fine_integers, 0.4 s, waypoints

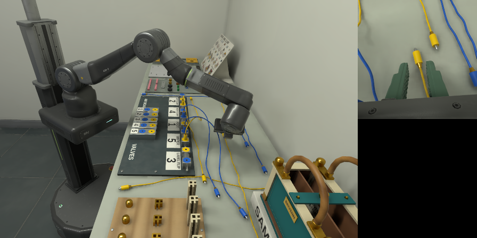R 708 246 52, -30 64 -71, 91 42 0, 24. Camera 946 -492 570, -46 71 -53, 82 57 4
70766,24564,5230,-13045,-20493,-5410,2445

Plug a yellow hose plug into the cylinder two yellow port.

69325,27592,1384,-13276,-20283,-5420,2445
